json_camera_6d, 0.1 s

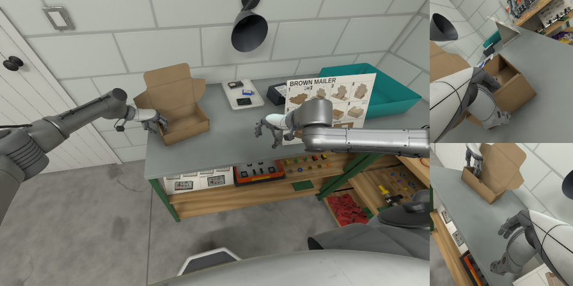R 206 -14 682, 0 62 78, -58 -64 51, 62, tips 12 12 134, 25 90 136, 7 90 135, -11 44 71. L -273 -65 836, 17 52 84, -91 42 -8, 34, tips 14 -25 134, 25 -76 136, 7 -76 135, -11 -44 70. Base. Head -13 51. Camera 1441, 0 -63 -78
{"right": {"position": [0.206, -0.014, 0.682], "rotation": [-0.817, 0.453, -0.357, -0.577, -0.637, 0.511], "gripper": 0.062, "thumb": [0.012, 0.012, 0.134], "index": [0.025, 0.090, 0.136], "middle": [0.007, 0.090, 0.135], "ring": [-0.011, 0.044, 0.071]}, "left": {"position": [-0.273, -0.065, 0.836], "rotation": [0.391, 0.743, -0.544, -0.906, 0.416, -0.082], "gripper": 0.034, "thumb": [0.014, -0.025, 0.134], "index": [0.025, -0.076, 0.136], "middle": [0.007, -0.076, 0.135], "ring": [-0.011, -0.044, 0.070]}, "base": [0.000, 0.000, 0.000], "head": [-0.228, 0.890]}

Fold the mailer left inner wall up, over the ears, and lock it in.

{"right": {"position": [0.206, -0.014, 0.682], "rotation": [-0.817, 0.453, -0.357, -0.577, -0.638, 0.511], "gripper": 0.062, "thumb": [0.012, 0.011, 0.134], "index": [0.025, 0.089, 0.136], "middle": [0.007, 0.090, 0.135], "ring": [-0.011, 0.044, 0.072]}, "left": {"position": [-0.273, -0.064, 0.836], "rotation": [0.390, 0.742, -0.546, -0.906, 0.415, -0.083], "gripper": 0.034, "thumb": [0.015, -0.025, 0.134], "index": [0.025, -0.076, 0.136], "middle": [0.007, -0.076, 0.135], "ring": [-0.011, -0.043, 0.074]}, "base": [0.000, 0.000, 0.000], "head": [-0.228, 0.890]}
